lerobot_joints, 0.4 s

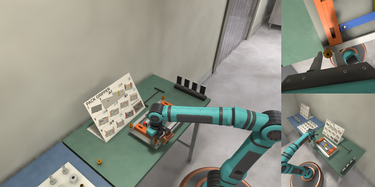R joints -25 -17 116 0 81 -149, 445 176 106, 0 0 -100, -12 -99 0, 38. Base. Camera -21 850 1130, 50 -59 -63, -77 -63 -2
{"j1.pos": -24.6, "j2.pos": -16.8, "j3.pos": 115.9, "j4.pos": 0.1, "j5.pos": 80.5, "j6.pos": -148.6, "grip.pos": 34, "forward.pos": 0.0, "left.pos": 0.0, "turn_left.pos": 0.0}

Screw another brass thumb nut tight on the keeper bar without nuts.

{"j1.pos": -24.7, "j2.pos": -16.8, "j3.pos": 115.9, "j4.pos": 0.0, "j5.pos": 80.6, "j6.pos": -126.7, "grip.pos": 21, "forward.pos": -0.2, "left.pos": 0.1, "turn_left.pos": 0.0}
